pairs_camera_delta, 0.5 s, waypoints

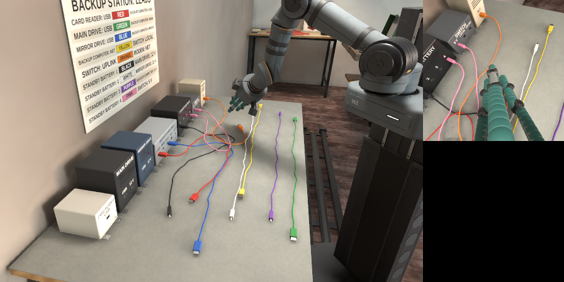R 93 -143 1301, -33 29 90, 65 -62 44, 28. Base. Camera 552, 1 -89 -45

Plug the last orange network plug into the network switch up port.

position x=+34 y=+46 z=-12 rotation rx=-0.1 ry=+13.4 rz=+6.4 | base forward=+0 left=+0 turn_left=+0.0
